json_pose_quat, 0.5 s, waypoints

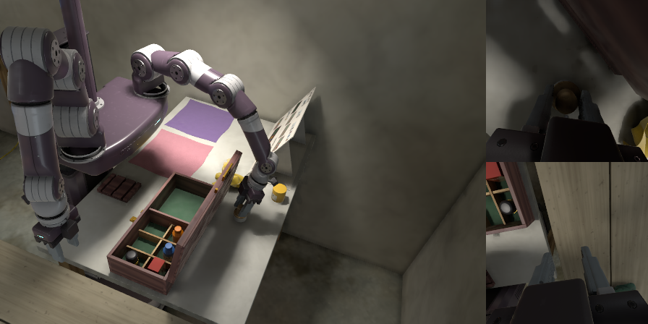R 186 -436 243, 0 -1 -100, 1 -100 1, 42. L 494 51 50, -26 -21 -94, -65 76 0, 39. Base. Camera 718 -823 1060, -20 73 -66, 93 35 11
{"right": {"position": [0.186, -0.436, 0.243], "rotation": [0.003, 1.000, 0.003, -0.001], "gripper": 0.042}, "left": {"position": [0.494, 0.051, 0.050], "rotation": [0.159, 0.339, -0.925, 0.056], "gripper": 0.039}, "base": [0.000, 0.000, 0.000]}

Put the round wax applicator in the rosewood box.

{"right": {"position": [0.185, -0.436, 0.244], "rotation": [0.003, 1.000, 0.010, 0.003]}, "left": {"position": [0.495, 0.052, 0.049], "rotation": [0.159, 0.339, -0.926, 0.057], "gripper": 0.027}}
